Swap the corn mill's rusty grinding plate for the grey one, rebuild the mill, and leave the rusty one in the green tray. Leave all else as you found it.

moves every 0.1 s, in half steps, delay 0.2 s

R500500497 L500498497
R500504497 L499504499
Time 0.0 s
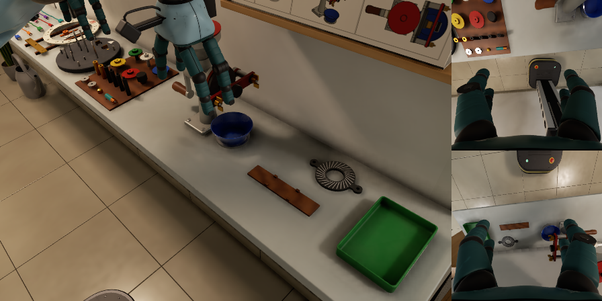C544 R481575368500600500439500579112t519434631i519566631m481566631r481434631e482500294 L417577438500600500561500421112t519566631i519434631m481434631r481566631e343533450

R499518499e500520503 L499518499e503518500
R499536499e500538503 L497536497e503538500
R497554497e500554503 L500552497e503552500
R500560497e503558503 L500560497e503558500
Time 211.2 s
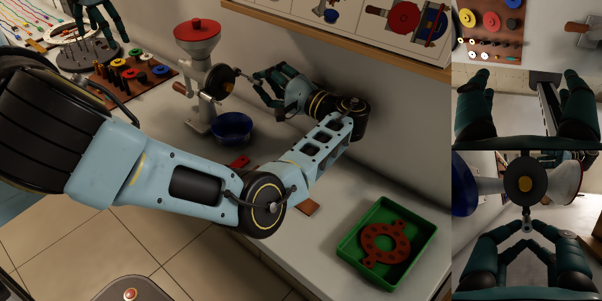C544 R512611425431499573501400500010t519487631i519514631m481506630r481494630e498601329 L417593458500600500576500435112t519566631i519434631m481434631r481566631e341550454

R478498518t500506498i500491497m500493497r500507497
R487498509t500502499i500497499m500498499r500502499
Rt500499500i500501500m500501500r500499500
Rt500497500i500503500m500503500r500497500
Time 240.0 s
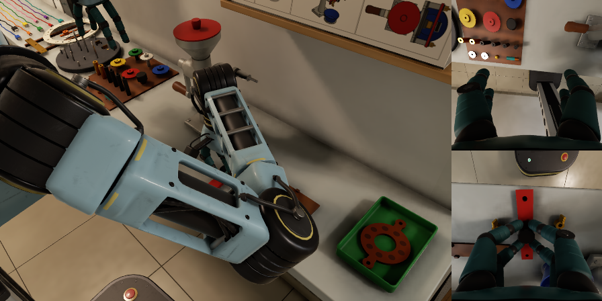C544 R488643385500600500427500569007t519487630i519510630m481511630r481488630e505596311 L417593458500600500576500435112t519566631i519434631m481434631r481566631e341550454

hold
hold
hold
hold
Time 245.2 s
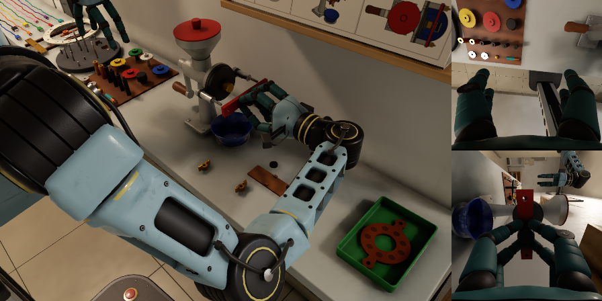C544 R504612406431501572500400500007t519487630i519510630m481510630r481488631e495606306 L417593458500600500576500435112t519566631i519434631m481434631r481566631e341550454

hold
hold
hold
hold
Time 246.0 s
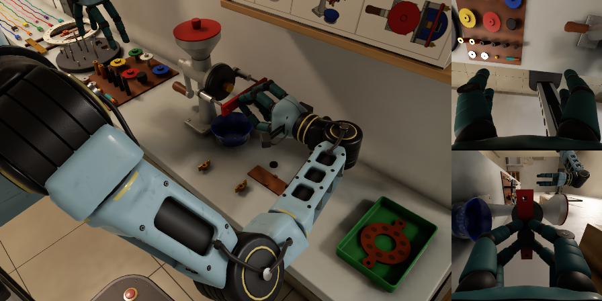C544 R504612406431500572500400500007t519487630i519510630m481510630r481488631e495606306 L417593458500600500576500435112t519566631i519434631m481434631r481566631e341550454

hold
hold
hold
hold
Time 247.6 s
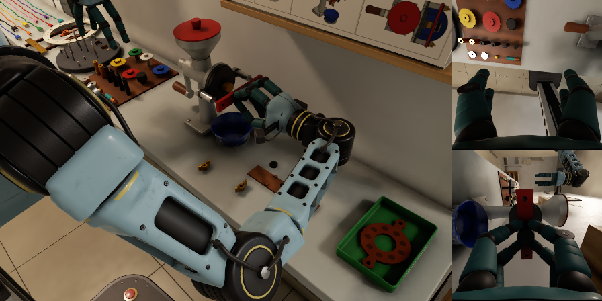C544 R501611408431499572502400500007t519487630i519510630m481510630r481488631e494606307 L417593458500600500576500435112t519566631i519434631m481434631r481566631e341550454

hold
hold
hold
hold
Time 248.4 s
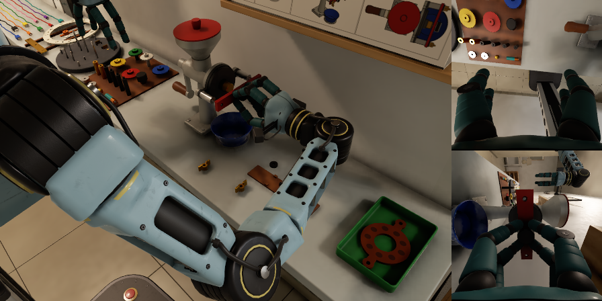C544 R501611409431499572502400500007t519487630i519510630m481510630r481488631e494606307 L417593458500600500576500435112t519566631i519434631m481434631r481566631e341550454

Rt500507497i500486493m500486493r500515493
R492498503t500497499i500502498m500501498r500500498
Rt500490501i500512500m500512500r500490500
Rt500489501i500515501m500515501r500488500
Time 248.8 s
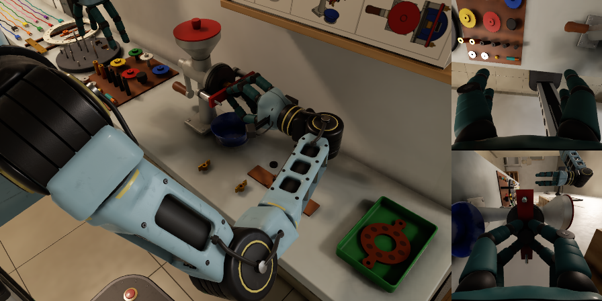C544 R498611412431499572502400500007t519487630i519510630m481510630r481488631e493607309 L417593458500600500576500435112t519566631i519434631m481434631r481566631e341550454

Rt500491502m500513502r500487502
Rt500497501i500506501m500506501r500491501
Rr500498501
Rr500501500
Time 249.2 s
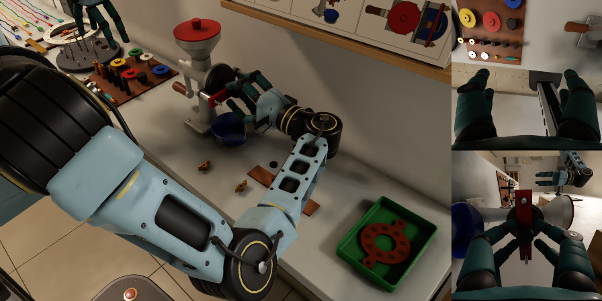C544 R497611412431499572502400500029t519477631i519522631m481522631r481478630e493607309 L417593458500600500576500435112t519566631i519434631m481434631r481566631e341550454

hold
hold
hold
hold
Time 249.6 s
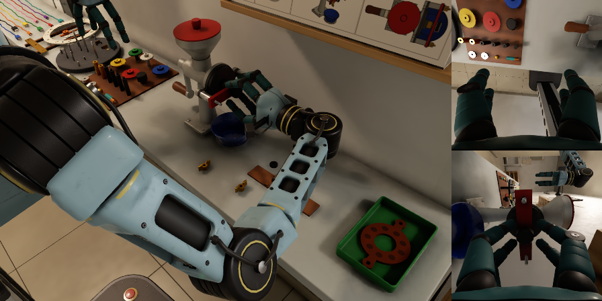C544 R497611413431499572502400500031t519476631i519523631m481523631r481475631e493607309 L417593458500600500576500435112t519566631i519434631m481434631r481566631e341550454

hold
R511498485
R523498474
R531500465
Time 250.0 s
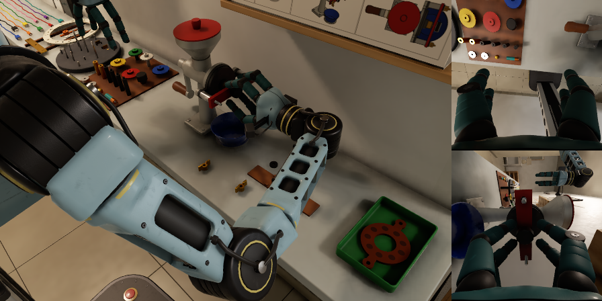C544 R497611412431499572502400500031t519476631i519523631m481523631r481476631e493607309 L417593458500600500576500435112t519566631i519434631m481434631r481566631e341550454

R530500463
R521500475
hold
hold
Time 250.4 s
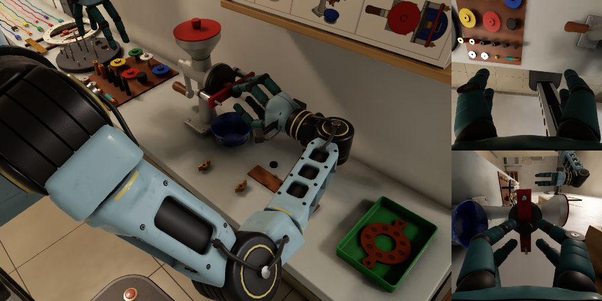C544 R502611408431499573502400500031t519476631i519523631m481523631r481476631e494606306 L417593458500600500576500435112t519566631i519434631m481434631r481566631e341550454

R499498498
hold
hold
hold
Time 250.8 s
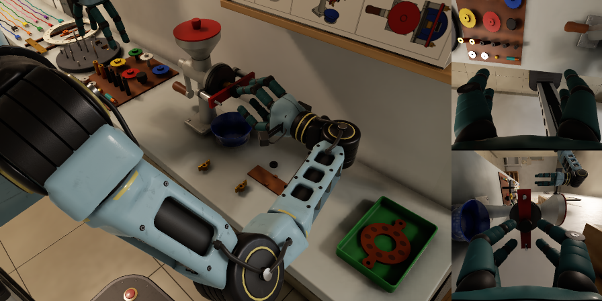C544 R503611406431499572502400500031t519476631i519523631m481523631r481476631e495606306 L417593458500600500576500435112t519566631i519434631m481434631r481566631e341550454

hold
Rt500499500i500501500
Rt500493502i500508502m500507502r500493502
Rt500479503i500522503m500522503r500479503
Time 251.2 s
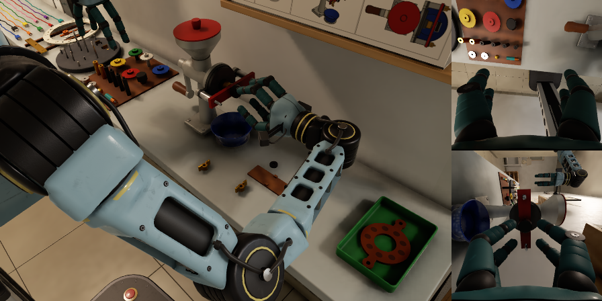C544 R503611406431499572502400500031t519476631i519523631m481523631r481476631e495606306 L417593458500600500576500435112t519566631i519434631m481434631r481566631e341550454

Rt500469502i500534502m500535502r500466502
Rt500469498i500535498m500536498r500465498
Rt500476497i500525497r500475497
Rt500487497
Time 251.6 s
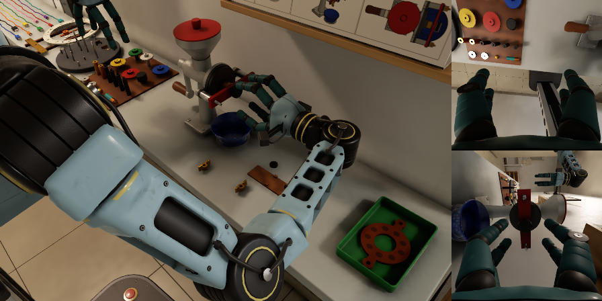C544 R503611406431499572502400500056t519463634i519535634m481535634r481465634e495606306 L417593458500600500576500435112t519566631i519434631m481434631r481566631e341550454

hold
hold
Rm500501500
hold
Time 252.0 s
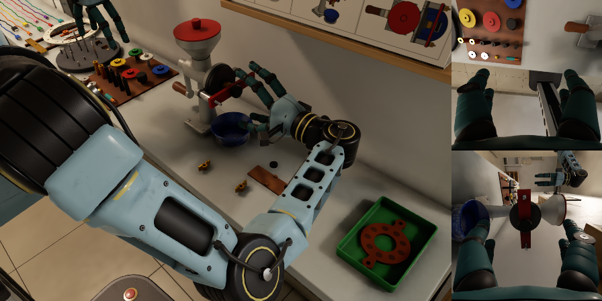C544 R503611406431499572502400500112t519434631i519565632m481565631r481435632e495606306 L417593458500600500576500435112t519566631i519434631m481434631r481566631e341550454

hold
hold
hold
R505506494487500485500t500504500i500496500m500495500r500504500
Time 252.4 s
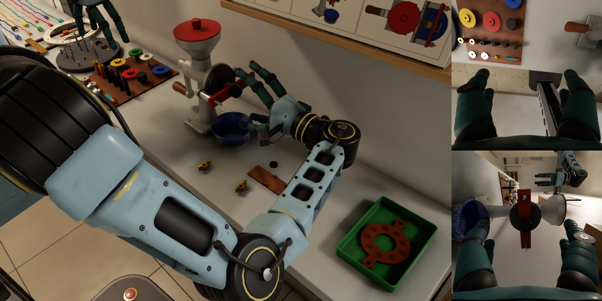C544 R503611406431499572502400500112t519434631i519566631m481566631r481434632e495606306 L417593458500600500576500435112t519566631i519434631m481434631r481566631e341550454

R512514489472500471500t500512500i500488500m500488500r500512500
R520524483460500462500t500512500m500488500e538464478
R523528481456500460500t500511499i500490499m500489499r500510499e539462482
R523534481455500458500t500511500i500490499m500489500r500509499
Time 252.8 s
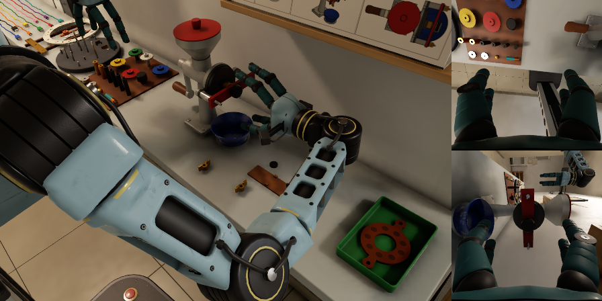C544 R504612406431509572494400507107t519439631i519562632m481561631r481438632e497604304 L417593458500600500576500435112t519566631i519434631m481434631r481566631e341550454

R520538483455500458500t500512495i500489499m500488497r500510500
R518540484457498457500t500513488i500488492m500488490r500511493
R518542484457498457500t500517482i500487486m500485485r500512488
R518544484457500457500t500514485i500484483m500485484r500517482
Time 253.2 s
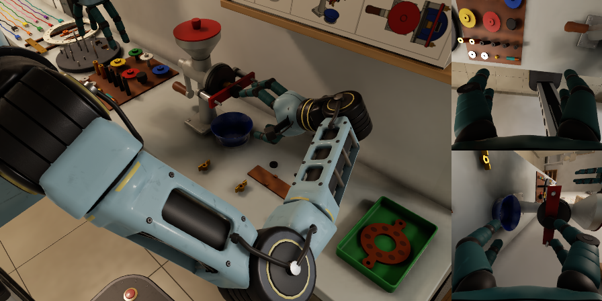C544 R508618403437540566473408530082t519452631i519550631m481549631r481450631e503597301 L417593458500600500576500435112t519566631i519434631m481434631r481566631e341550454

R518544484454500457500t500510490i500487486m500487487r500514485
R517544486454500457500t500509495i500490490m500491491r500511489
R517542486456500456500t500509497i500491494m500492495r500509493
R515542487457500457500t500509498i500492496m500492497r500508496
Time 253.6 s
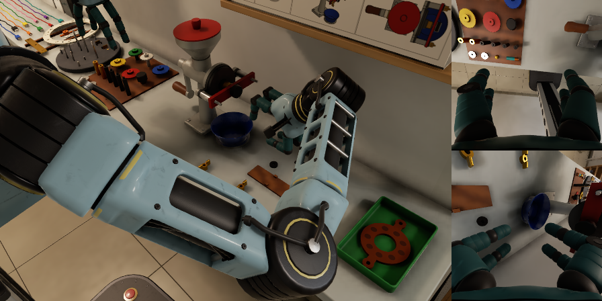C544 R512628400453574549450432554042t519472612i519531616m481530615r481469616e508591302 L417593458500600500576500435112t519566631i519434631m481434631r481566631e341550454

R515542487457500457500i500491498m500491498r500509497
R516544488455500458500t500505500i500494499m500494499r500506499
R515544489456500460500t500503500i500495500m500494500r500506500
R511540492464500464500t500501500i500499500m500499500r500501500
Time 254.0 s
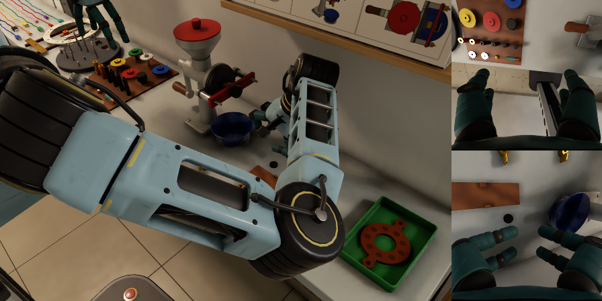C544 R516636397475593526436464568023t519482609i519521609m481521610r481478610e511588308 L417593458500600500576500435112t519566631i519434631m481434631r481566631e341550454

R505534494473500473500t500503499i500496498m500496498r500504498
R502522496484500484500t500501500i500499500m500499500r500501500
Rt500502499i500496498m500496498r500504498
R500502497498500497500t500499501i500499501m500500501r500501501
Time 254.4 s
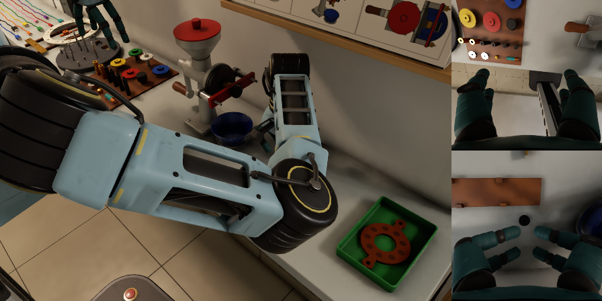C544 R519643395495600506431492572016t519485609i519517609m481516609r481483609e511589317 L417593458500600500576500435112t519566631i519434631m481434631r481566631e341550454

hold
Ri500500501m500501501r500500501
Rt500499500
hold
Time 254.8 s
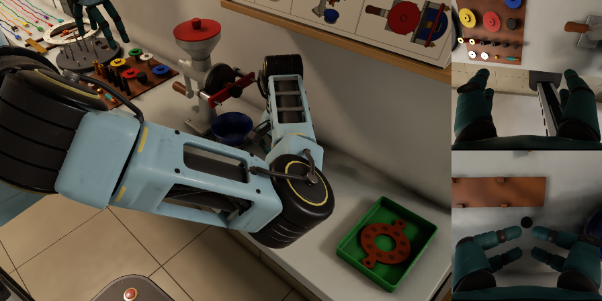C544 R519645395500600500431500573013t519486609i519515609m481514609r481485609e511589318 L417593458500600500576500435112t519566631i519434631m481434631r481566631e341550454

hold
hold
R499510498
R499522498
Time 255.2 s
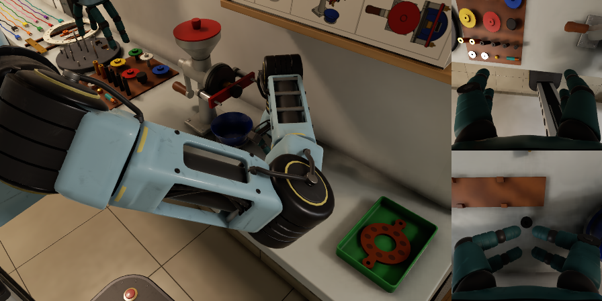C544 R519645395500600500431500573014t519485609i519515609m481515609r481485609e511589318 L417593458500600500576500435112t519566631i519434631m481434631r481566631e341550454

R498528497
R498526497
R499518498
hold
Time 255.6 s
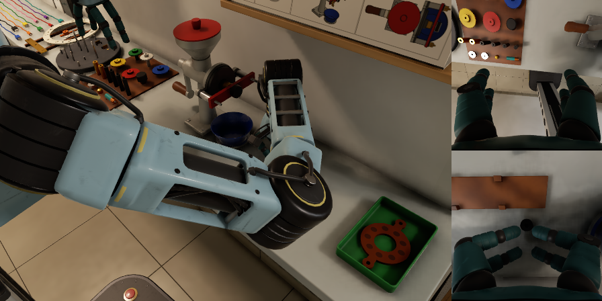C544 R519648395500600500431500573014t519485609i519515609m481515609r481485609e510590319 L417593458500600500576500435112t519566631i519434631m481434631r481566631e341550454

hold
Rm500495500r500505500
hold
Rm500495500r500505500
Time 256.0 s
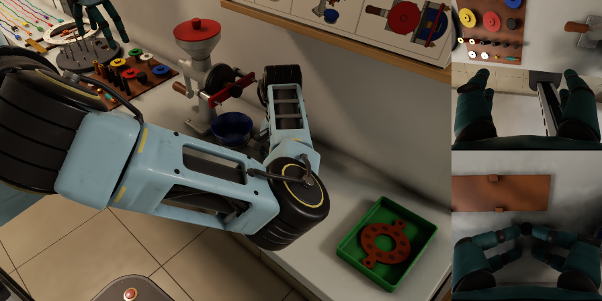C544 R519651395500600500431500573014t519485609i519515609m481515609r481485609e509590319 L417593458500600500576500435112t519566631i519434631m481434631r481566631e341550454

Rm500495500r500505500
Rm500495500r500505500
Rm500495500r500505500
Rt500501500i500498499m500499499r500501499
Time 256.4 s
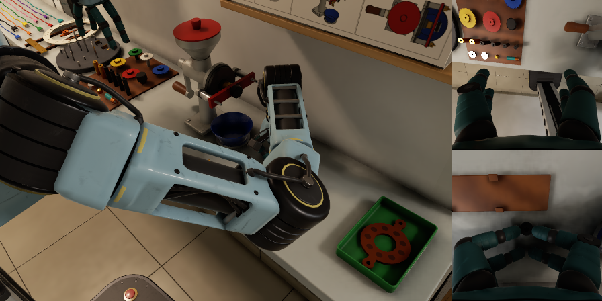C544 R519651395500600500431500573013t519485609i519515609m481510609r481490609e510590319 L417593458500600500576500435112t519566631i519434631m481434631r481566631e341550454

Rt500503498i500496497m500498497r500502497
Ri500496498
R499500498t500503499i500496499m500497498r500503498
hold
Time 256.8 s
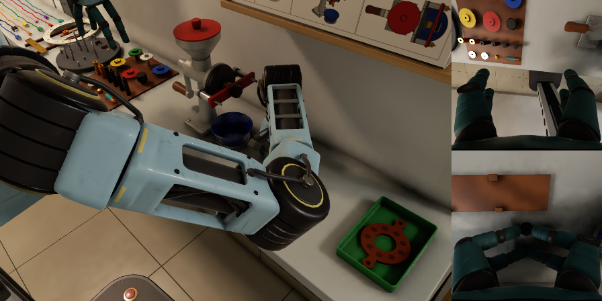C544 R519651395500600500431500573013t519485609i519514609m481507609r481493609e510590319 L417593458500600500576500435112t519566631i519434631m481434631r481566631e341550454

R499498498t500502500i500497499m500497498r500503498
Rt500503499i500496498m500496498r500504498
R499498498i500495497m500495497r500505497
hold
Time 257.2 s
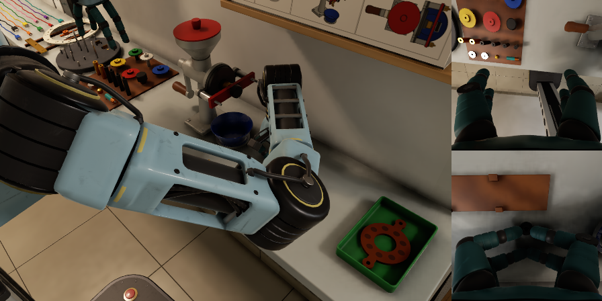C544 R519650395500600500431500573009t519487608i519512608m481506608r481494608e510590319 L417593458500600500576500435112t519566631i519434631m481434631r481566631e341550454

Rt500504498i500493496m500494496r500506496
hold
Rt500505497i500492495m500493495r500507495
hold
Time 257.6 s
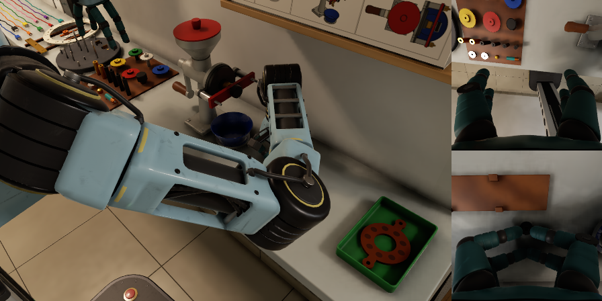C544 R519650395500600500431500573009t519487608i519512608m481506608r481494608e510590319 L417593458500600500576500435112t519566631i519434631m481434631r481566631e341550454

hold
hold
hold
hold
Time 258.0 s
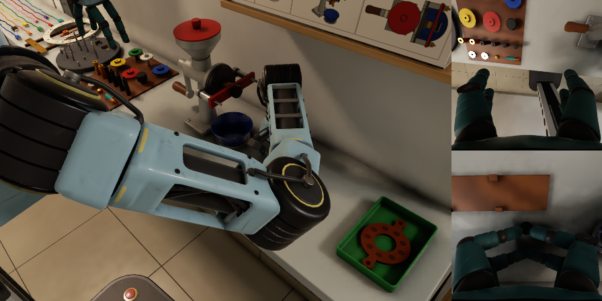C544 R519650395500600500431500573008t519487608i519512608m481506608r481494608e510590319 L417593458500600500576500435112t519566631i519434631m481434631r481566631e341550454

hold
hold
hold
hold
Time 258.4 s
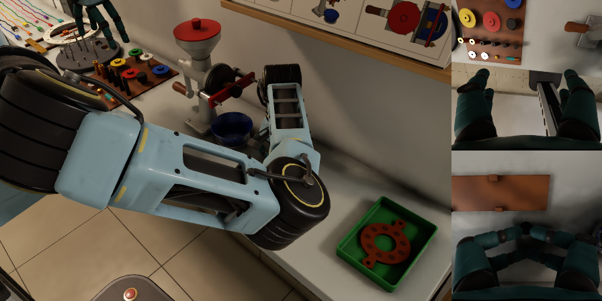C544 R519650395500600500431500573008t519487608i519512608m481506608r481494608e510590319 L417593458500600500576500435112t519566631i519434631m481434631r481566631e341550454

R499492498
R499484498r500506496
R500472500506500505500i500493496m500494496
R500466503513500511500i500494496m500495496r500505496
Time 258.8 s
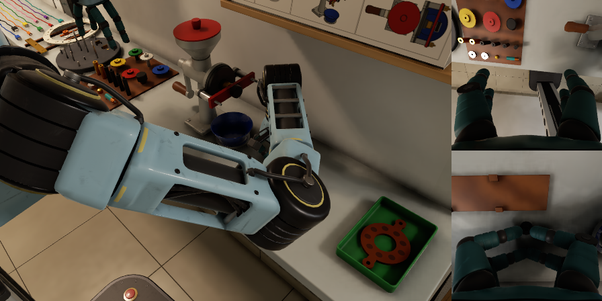C544 R519650395500600500431500573008t519487608i519512608m481506608r481494608e510590319 L417593458500600500576500435112t519566631i519434631m481434631r481566631e341550454

R500458510521500519500t500504498m500495497r500505497
R501456514527500527500i500494496
R501456519532500531500
R501460522533500533500
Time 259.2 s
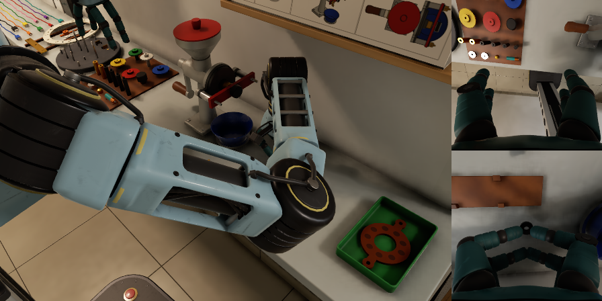C544 R519645396494600507431491572008t519488608i519512609m481506608r481494608e511589316 L417593458500600500576500435112t519566631i519434631m481434631r481566631e341550454

R499462523535500531500
R499464523535500531500
R499464523535500531500
R499464523535500531500
